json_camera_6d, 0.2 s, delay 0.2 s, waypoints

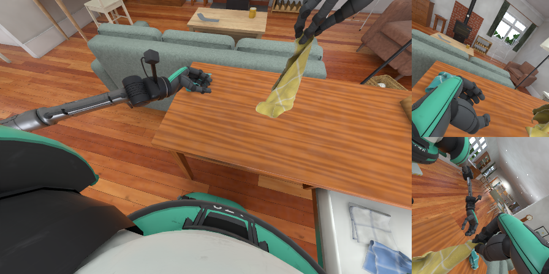R 210 -216 291, -32 29 90, -95 -7 -31, 0, tips 12 41 124, 23 47 125, 4 52 126, -12 47 121, -28 49 109. L 6 -176 466, 92 21 33, -2 87 -49, 30, tips 15 -24 124, 21 -69 126, 4 -69 125, -12 -70 122, -28 -72 109. Base. Head 15 54. Camera 1277, -3 -49 -87
{"right": {"position": [0.210, -0.216, 0.291], "rotation": [0.027, 0.954, -0.300, -0.947, -0.071, -0.313], "gripper": 0.000, "thumb": [0.012, 0.041, 0.124], "index": [0.023, 0.047, 0.125], "middle": [0.004, 0.052, 0.126], "ring": [-0.012, 0.047, 0.121], "little": [-0.028, 0.049, 0.109]}, "left": {"position": [0.006, -0.176, 0.466], "rotation": [0.388, -0.444, -0.808, -0.024, 0.871, -0.491], "gripper": 0.030, "thumb": [0.015, -0.024, 0.124], "index": [0.021, -0.069, 0.126], "middle": [0.004, -0.069, 0.125], "ring": [-0.012, -0.070, 0.122], "little": [-0.028, -0.072, 0.109]}, "base": [0.000, 0.000, 0.000], "head": [0.263, 0.942]}

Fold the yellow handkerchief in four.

{"right": {"position": [0.200, -0.213, 0.297], "rotation": [0.284, 0.926, -0.248, -0.882, 0.151, -0.447], "gripper": 0.000, "thumb": [0.017, 0.059, 0.118], "index": [0.020, 0.038, 0.121], "middle": [0.004, 0.047, 0.123], "ring": [-0.012, 0.047, 0.121], "little": [-0.028, 0.049, 0.109]}, "left": {"position": [0.003, -0.166, 0.464], "rotation": [0.386, -0.413, -0.825, -0.114, 0.866, -0.487], "gripper": 0.031, "thumb": [0.015, -0.023, 0.124], "index": [0.021, -0.069, 0.126], "middle": [0.004, -0.070, 0.125], "ring": [-0.013, -0.070, 0.122], "little": [-0.028, -0.071, 0.109]}, "base": [0.000, 0.000, 0.000], "head": [0.249, 0.944]}
